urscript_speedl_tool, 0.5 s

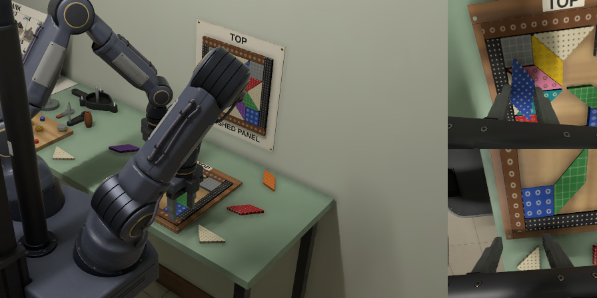R -61 934 1165, 0 100 0, 63 0 78, 59. L -142 931 1387, -1 100 0, 65 0 -76, 34. Camera 991, 3 54 84, 100 -5 0

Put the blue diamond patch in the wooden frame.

speedl(in_tool([-0.141, 0.009, 0.022, -0.01, 0.00, 0.02]), a=5) # right
rq_move(117) # right
speedl(in_tool([0.099, 0.150, 0.036, 0.01, 0.01, 0.96]), a=5) # left
rq_move(188) # left
